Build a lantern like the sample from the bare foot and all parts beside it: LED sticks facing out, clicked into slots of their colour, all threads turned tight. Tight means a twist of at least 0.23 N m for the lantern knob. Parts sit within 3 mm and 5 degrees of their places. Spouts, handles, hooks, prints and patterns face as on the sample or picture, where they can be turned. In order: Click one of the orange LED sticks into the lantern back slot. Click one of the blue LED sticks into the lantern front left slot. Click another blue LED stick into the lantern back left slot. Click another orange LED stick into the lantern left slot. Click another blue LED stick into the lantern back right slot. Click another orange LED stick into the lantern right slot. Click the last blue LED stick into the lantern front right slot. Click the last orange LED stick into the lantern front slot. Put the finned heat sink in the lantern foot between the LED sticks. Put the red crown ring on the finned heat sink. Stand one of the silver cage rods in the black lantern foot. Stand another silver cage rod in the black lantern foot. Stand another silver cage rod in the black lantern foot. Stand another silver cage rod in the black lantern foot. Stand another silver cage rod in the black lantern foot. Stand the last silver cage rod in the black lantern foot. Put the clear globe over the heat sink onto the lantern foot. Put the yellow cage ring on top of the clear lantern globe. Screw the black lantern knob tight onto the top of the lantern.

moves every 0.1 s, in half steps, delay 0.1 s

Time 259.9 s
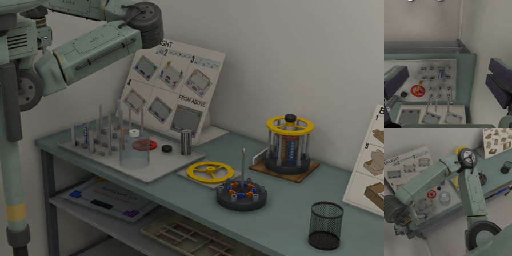C522 R389640701500600500425500567120e471593664

hold
R506502509500502500500
R514504520500506500500
R528508538500528500500
R541510555500556500500
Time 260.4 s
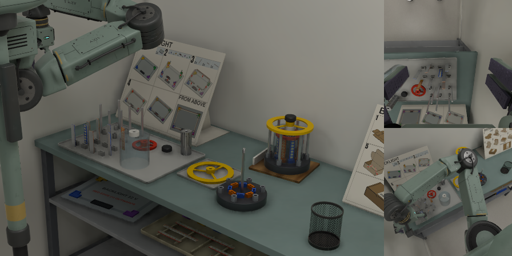C522 R392641705500600500431500572120e471593663

R552514568500578500500
R554514571502586499500
R554514571502590499500
R554514571502592499500
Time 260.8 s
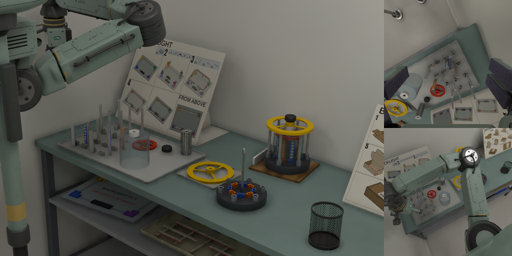C522 R404644721500600499491501600120e471590660

R553514569502590499500e497512514
R551514570502590499500e497520520
R549514569502584499500
R551512568502574499500
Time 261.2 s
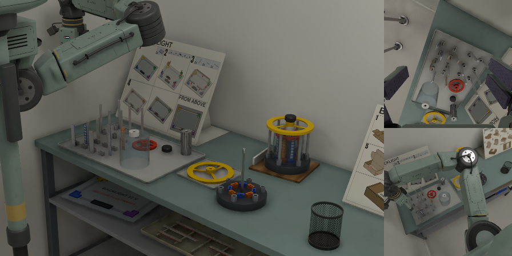C522 R414647734500600499545501589120e470591663

R541510555502548499500
R529508540502524499500
R515504522
hold
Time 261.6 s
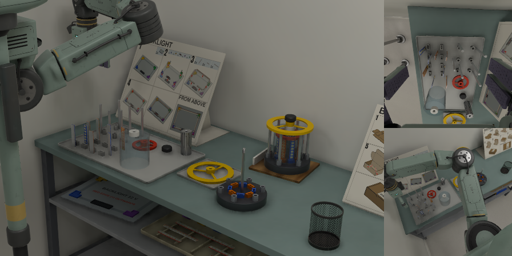C522 R420648742500600500564501577120e469591666

hold
R499502498500500500460
R500508494500500500460
R500516489500500500460
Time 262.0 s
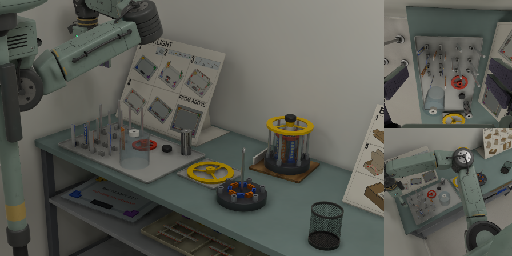C522 R420649742500600500564500577113e469592666

R499524486500500500460
R497526482500500500460
R499528481500502500460
R501526480500502500460
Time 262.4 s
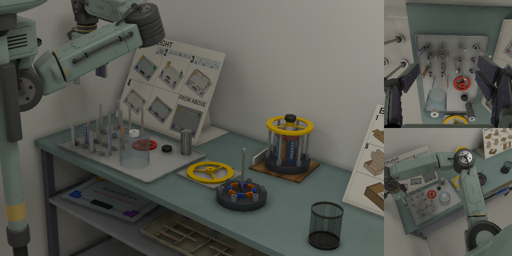C522 R420654739500600500564500576083e471593664

R499526481500502500460
R499526481500500500460
R499528481500500500460
R499528481500502500460
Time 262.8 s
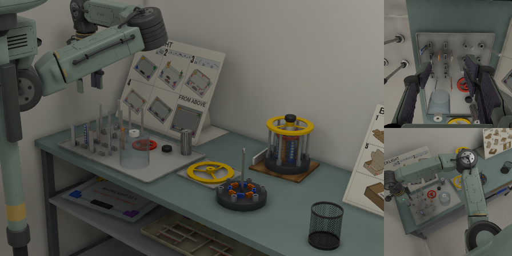C522 R420660734500600500565500576042e473595661

R496526480500502500462
R499526481
R499528481
R499528481
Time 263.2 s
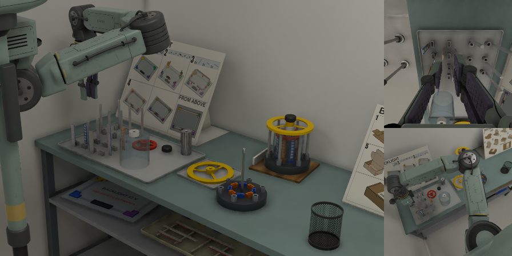C522 R420665731500600500566500575011e474597659

R499524481
R500520485500502500500
hold
hold
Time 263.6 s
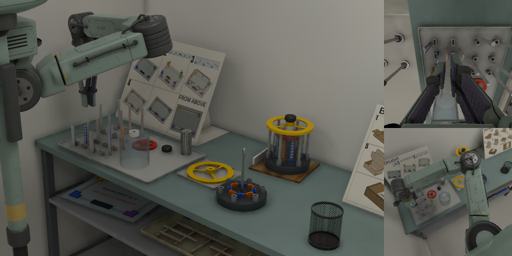C522 R420669728500600500566500575008e476599657

hold
R499512498
R499526498
R500544500
R500554500
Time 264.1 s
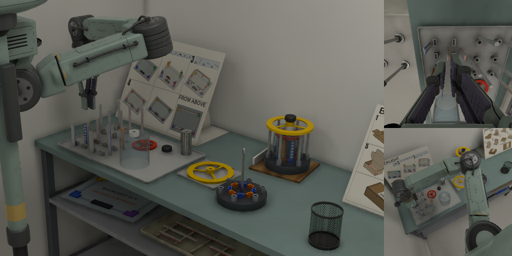C522 R419673728500600500566500575008e476601658

R500552500
R500544500
R501528502
R500518500
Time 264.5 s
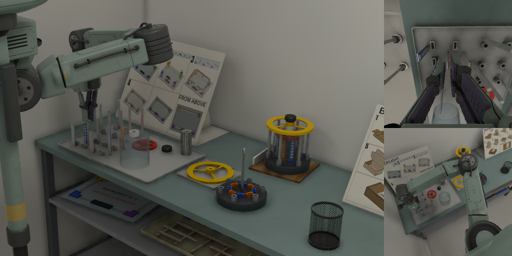C522 R419683728500600500566500575008e476605659

R500508500
hold
hold
R500500500500500500492
hold
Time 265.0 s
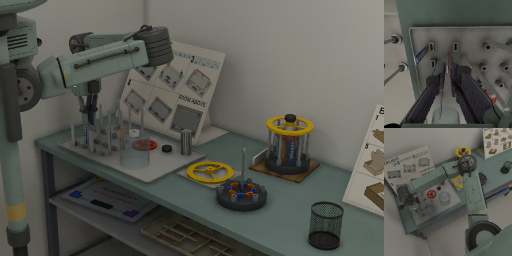C522 R419684728500600500566500575008e476606660

hold
hold
hold
hold
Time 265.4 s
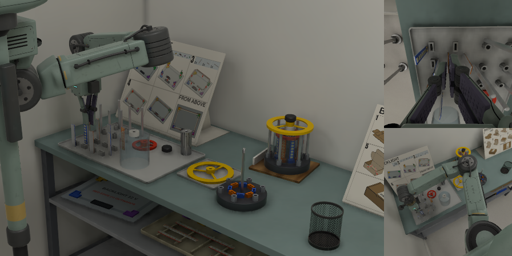C522 R419684728500600500566500575003e476606660

hold
hold
R500486500
R500470500
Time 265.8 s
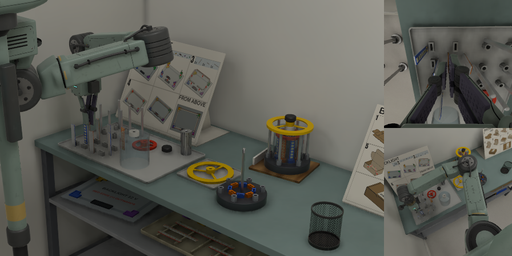C522 R419684728500600500566500575003e476606659

R500440500
R504416499
R524398495
R550400491498502501500
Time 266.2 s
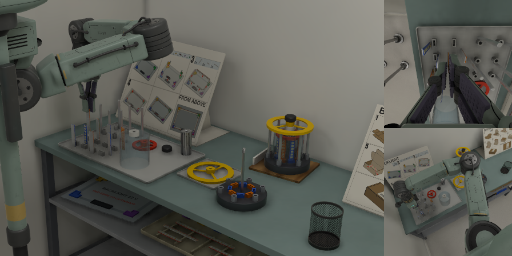C522 R421668727500600501566499575003e476598656

R584430480498504501500
R610468469
R624490454500506500500
R623496441499508498500
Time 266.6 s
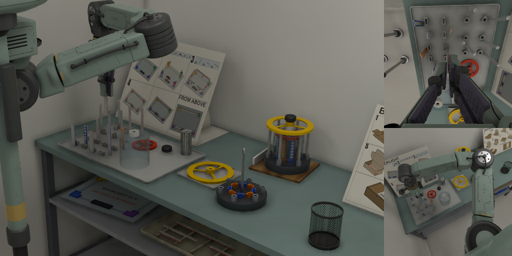C522 R441658721499600500568500573003e480595639

R616498429499508498500
R610500424499506498500
R604500420500506500500
R607498417497506499500
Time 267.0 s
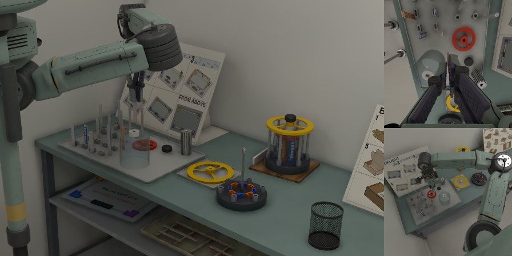C522 R465658706500600501572500569003e482597617

R603498417497506499500
R603498417497508499500e489518412
R606498413500508500500e486522415
R603498417500506500500e483512429
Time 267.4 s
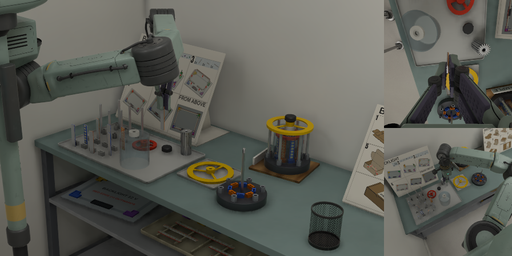C522 R486657689500600500575500566003e480601599

R604498416499506498500e481508436
R603498418499508498500
R603498418499508498500
R604498416497506499500
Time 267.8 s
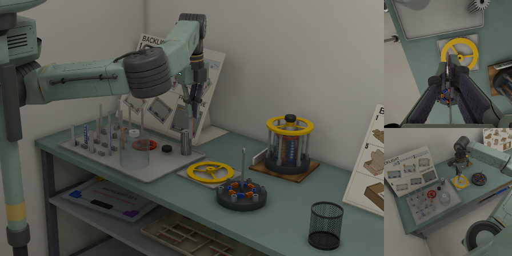C522 R507657672500600500579500562003e476603587

R602498415499506498500
R604498416499506498500
R600498420500506500500
R592498427
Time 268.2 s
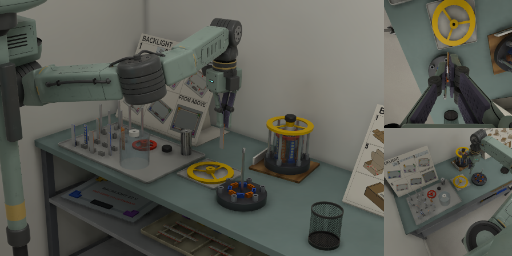C522 R528657654499600500581500559003e474604582

R578498437499504498500
R562498450
R543498466
R527500481
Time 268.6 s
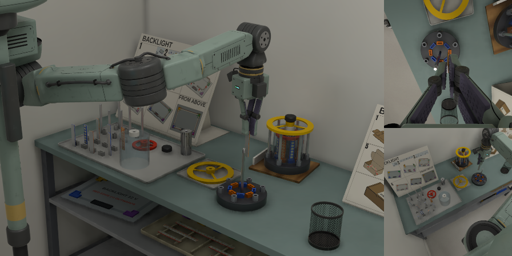C522 R542656643500600500582500557003e475605583

R514500492
R506500498
hold
hold
R500512500
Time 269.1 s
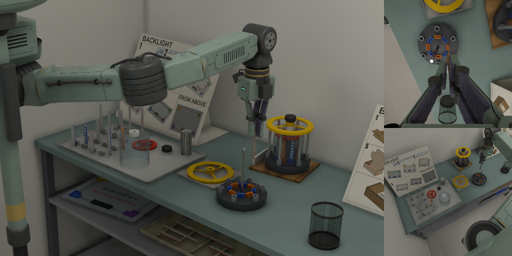C522 R543656642500600500582500557003e475605583

R499526498
R499548498
R499562498
R500566500
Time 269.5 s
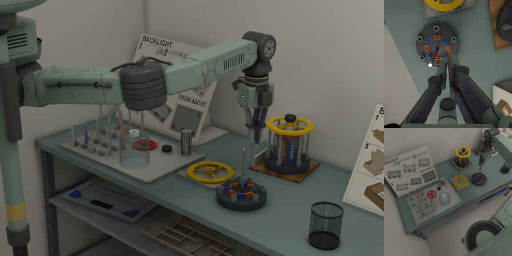C522 R543665642500600500582500557003e475609582

R500562500
R501546502
R500534500
R500524500
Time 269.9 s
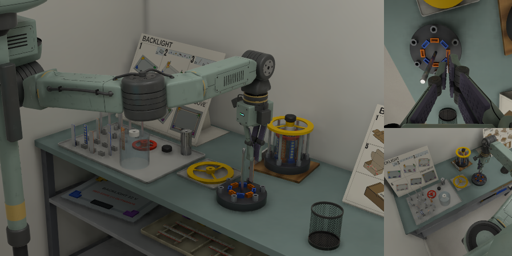C522 R543675642500600500582500557003e476614582

R500520500
R500518500
R500518500
R500520500
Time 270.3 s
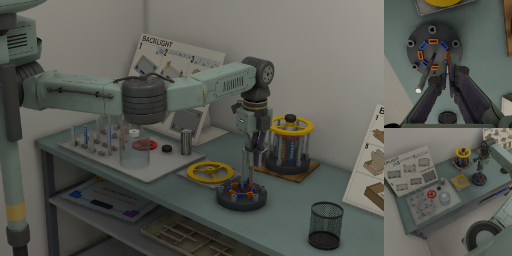C522 R543678642501600500582500557003e476616581

R500522500
R500520500
hold
R500514500
R500508500
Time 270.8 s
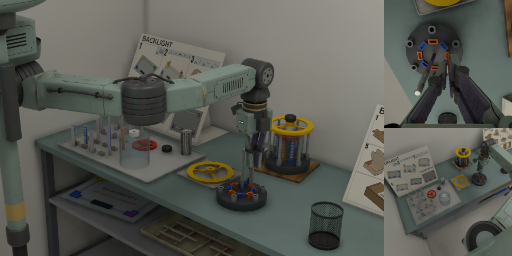C522 R543679642501600500582499557003e476616581

R500502500
R500498500
hold
hold
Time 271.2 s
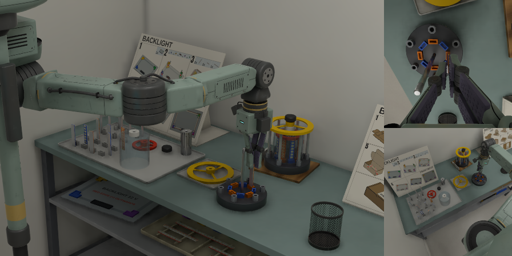C522 R543679642500600500582500557003e476616581

R500496500
hold
R500494500
hold
hold
hold
R500500500
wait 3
R500500500500500500510
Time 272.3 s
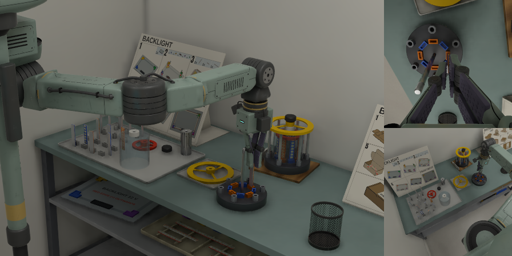C522 R543678642500600500582500557003e476616582

R500500500500500500503
R500498500
R500488500
R498470501
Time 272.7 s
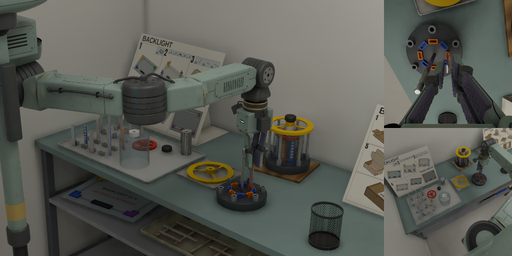C522 R543678642500600500582500557008e476615582

R483450511
R463434525
R430448547500498500500
R401472565500496500500
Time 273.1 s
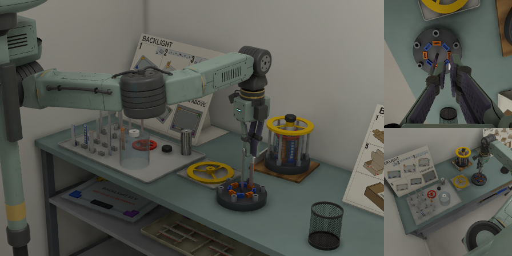C522 R536666647501600500582499558008e474609580

R384498571501496502500
R379504575501496502500
R379506575499496503500
R380506577501494502505
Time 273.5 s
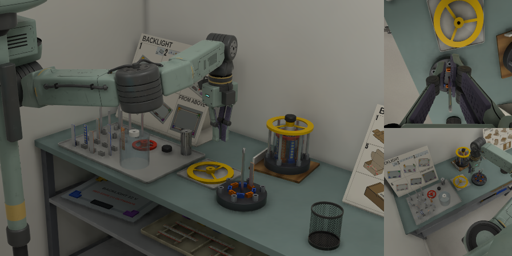C522 R515666660501600500580499560008e474607580

R378506578501494502500
R378506578501494502500
R376506579501494502500
R379506575501496502500
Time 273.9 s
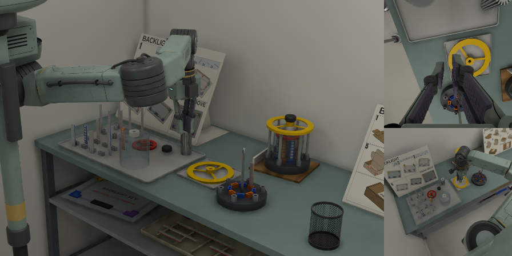C522 R487667678501600500577500563013e477605588

R381504575501496502500
R378504578501494502500
R378504578501494502500e524498598
R379506575501496502500
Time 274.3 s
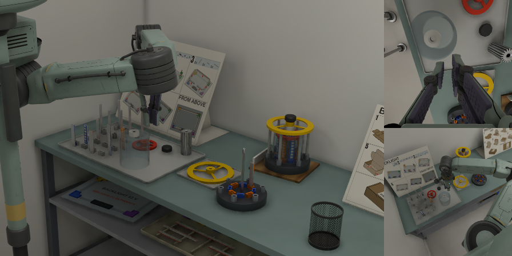C522 R462668693501600499575500566013e482603605

R377506576501496502500
R382504577501494502500
R383504574
R387504573502496499500
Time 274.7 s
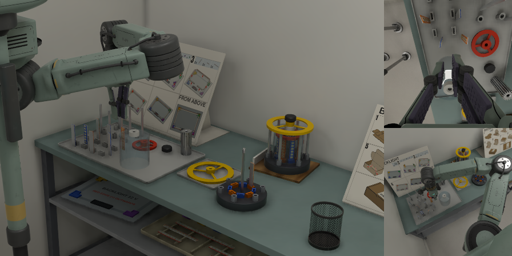C522 R441669707500600499573500568013e483601631

R404504561
R421502550503498501500
R443502535
R462502524
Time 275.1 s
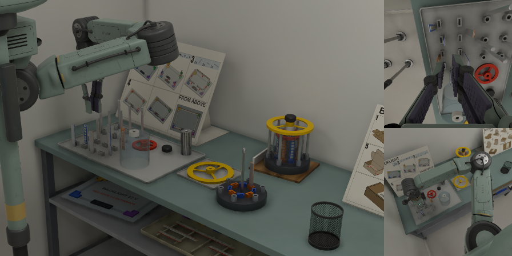C522 R422670719501600500572500570013e478600651

R482500514
hold
hold
hold
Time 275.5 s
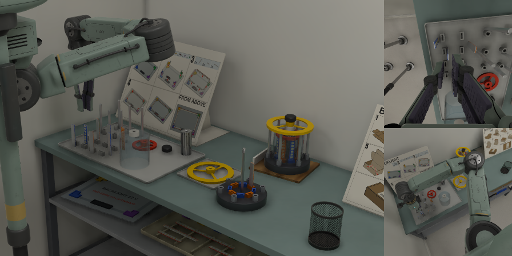C522 R418670721500600500572500570013e478600653

R502512499500498500500
R502526499
R500544500498498501500
R500554500
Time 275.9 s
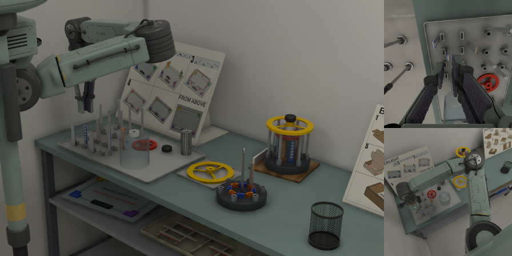C522 R418675721500600500571500570013e478602654

R500552500
R499542498
R499528498
R500518500
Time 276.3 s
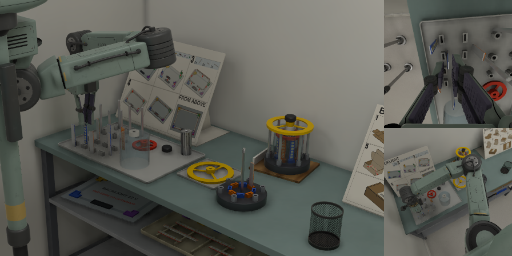C522 R418683721500600499571500571013e478607655

R500508500
hold
hold
R500500500502500499487
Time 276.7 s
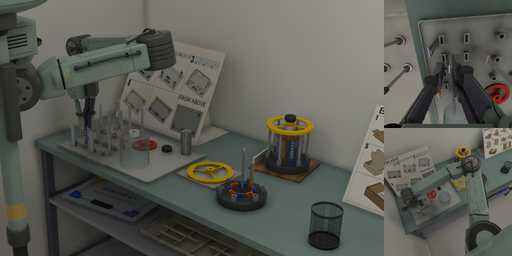C522 R418685721500600499571500570013e478607655

hold
hold
hold
hold
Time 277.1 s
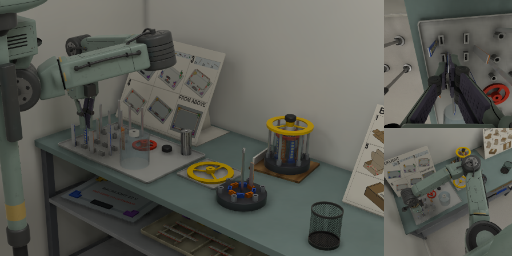C522 R418685721500600500571500570003e478607655

hold
hold
hold
R501486502
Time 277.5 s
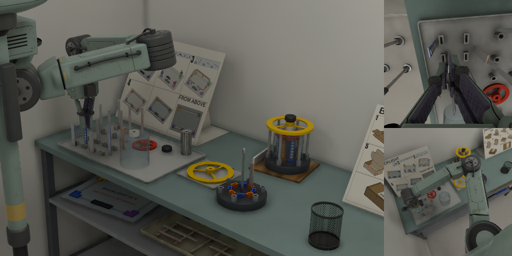C522 R418684721500600500571500570003e478607655

R501466502
R500434500e500474489
R499406498
R501382497498502501500
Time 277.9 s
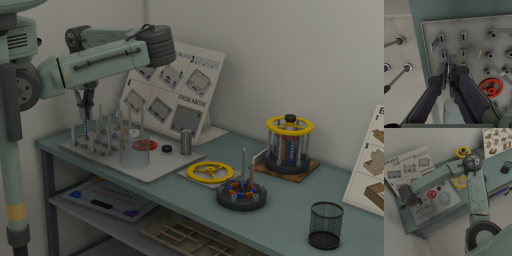C522 R418669721500600501571499570003e478602653

R510374494498506501500
R540392471498512501500
R573422445500520500500
R598462427498526501500
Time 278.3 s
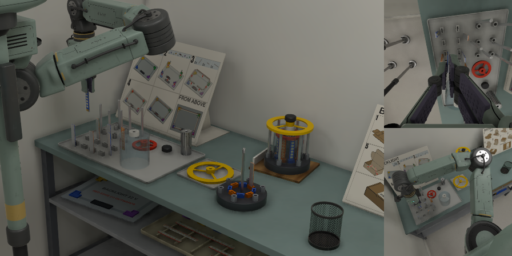C522 R426650715500600501576500565003e479592642

R610492418498530501500
R613508415498530501500
R616512413499532498500
R614512414497530499500
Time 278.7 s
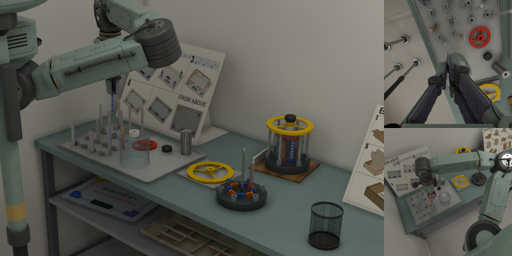C522 R448650698500600501588500547003e481595614

R613510417497530499500
R614510414497532499500
R614510414499532498500e475526398
R611510416499530498500
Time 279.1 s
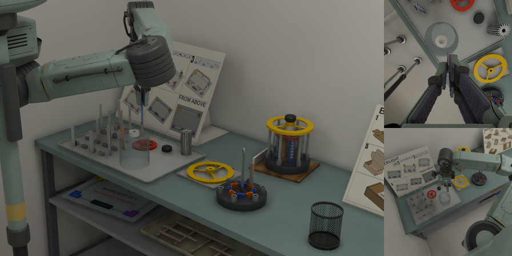C522 R471652681500600500596500527003e477599592

R613510417499530498500
R612510417499530498500
R614510414499530498500
R613510417500530500500
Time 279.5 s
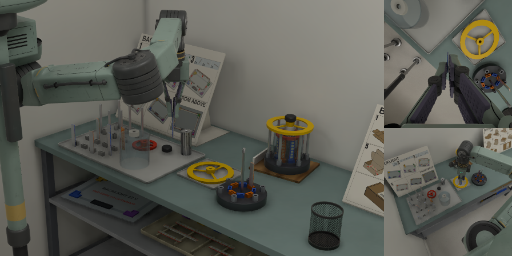C522 R495654664500600500600500505003e471603577

R612508417500530500500
R609508421497526499500
R602508426499522496500
R587508438499514498500
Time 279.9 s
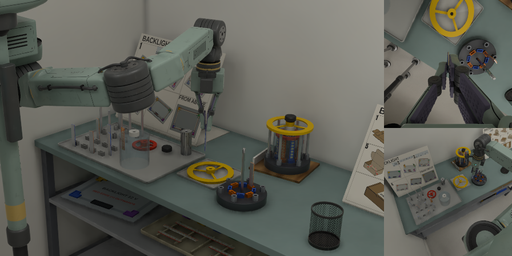C522 R517656647499600500599501487003e468605572

R572506448499508498500
R549504466
R532502479
R516502492
